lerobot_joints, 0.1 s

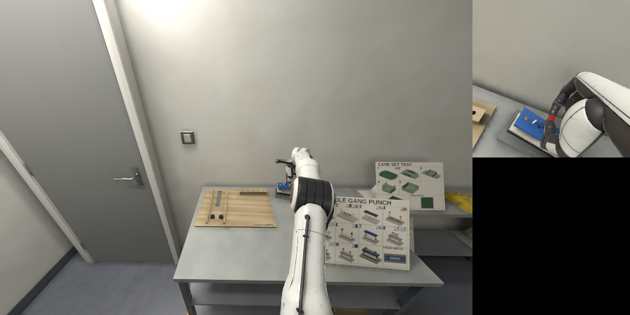R joints 34 47 58 -6 41 -18, 771 -440 136, 4 -2 -100, 87 -49 4, 1, tips 25 50 154, 26 80 157, 9 63 92, -14 60 82, -31 59 74. Torso joints 510. Base. Camera 30 129 756, 85 -24 -46, -27 -96 0
{"j1.pos": 34.0, "j2.pos": 47.2, "j3.pos": 58.0, "j4.pos": -5.7, "j5.pos": 41.4, "j6.pos": -18.0, "grip.pos": 1, "thumb_x.pos": 24.5, "thumb_y.pos": 49.6, "thumb_z.pos": 154.2, "index_x.pos": 26.2, "index_y.pos": 80.5, "index_z.pos": 156.8, "middle_x.pos": 9.1, "middle_y.pos": 63.1, "middle_z.pos": 91.7, "ring_x.pos": -14.3, "ring_y.pos": 60.3, "ring_z.pos": 81.5, "little_x.pos": -30.9, "little_y.pos": 58.7, "little_z.pos": 73.9, "t1.pos": 510.2, "forward.pos": 0.0, "left.pos": 0.0, "turn_left.pos": 0.0}

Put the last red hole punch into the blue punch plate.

{"j1.pos": 34.2, "j2.pos": 47.2, "j3.pos": 58.5, "j4.pos": -4.6, "j5.pos": 40.5, "j6.pos": -18.3, "grip.pos": 0, "thumb_x.pos": 24.4, "thumb_y.pos": 52.7, "thumb_z.pos": 153.4, "index_x.pos": 26.7, "index_y.pos": 76.9, "index_z.pos": 155.3, "middle_x.pos": 9.1, "middle_y.pos": 63.1, "middle_z.pos": 91.7, "ring_x.pos": -14.4, "ring_y.pos": 60.6, "ring_z.pos": 81.1, "little_x.pos": -30.3, "little_y.pos": 58.7, "little_z.pos": 73.9, "t1.pos": 510.2, "forward.pos": 0.1, "left.pos": -0.1, "turn_left.pos": 0.0}
